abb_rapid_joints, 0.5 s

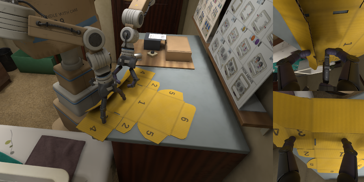R joints 99 5 -116 74 -62 3 62, 483 -116 15, 19 3 -98, -16 99 0, 126, tips 0 -75 146, 0 76 146. L joints 93 12 -106 90 -48 -3 -4, 430 2 32, 16 -42 -89, 98 17 9, 39, tips 0 29 130, 0 -27 126. Torso joints 450. Base. Camera 844 -422 535, -46 58 -67, 78 62 1
T_ROB_R: MoveAbsJ [98.7,4.8,-116.4,74.4,-61.8,3.5,62.2], vmax, fine, tool0;
T_ROB_R: g_MoveTo 126.1;
T_ROB_R: Set_thumb [0.0,-74.6,145.6];
T_ROB_R: Set_index [0.0,75.7,145.7];
T_ROB_L: MoveAbsJ [93.0,11.6,-106.2,90.1,-47.6,-3.3,-3.5], vmax, fine, tool0;
T_ROB_L: g_MoveTo 39.2;
T_ROB_L: Set_thumb [0.0,28.5,130.1];
T_ROB_L: Set_index [0.0,-27.2,126.3];
Set_torso [450.5];
Set_base [0.0,0.0,0.0];

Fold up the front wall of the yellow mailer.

T_ROB_R: MoveAbsJ [97.8,3.0,-117.7,73.2,-62.5,3.3,61.6], vmax, fine, tool0;
T_ROB_R: g_MoveTo 118.5;
T_ROB_R: Set_thumb [0.0,-67.2,148.4];
T_ROB_R: Set_index [0.0,52.0,152.7];
T_ROB_L: MoveAbsJ [92.4,11.5,-106.9,89.2,-47.2,-3.9,-4.4], vmax, fine, tool0;
T_ROB_L: g_MoveTo 23.7;
T_ROB_L: Set_thumb [0.0,28.7,129.9];
T_ROB_L: Set_index [0.0,-20.5,133.4];
Set_torso [449.3];
Set_base [0.1,0.0,0.0];
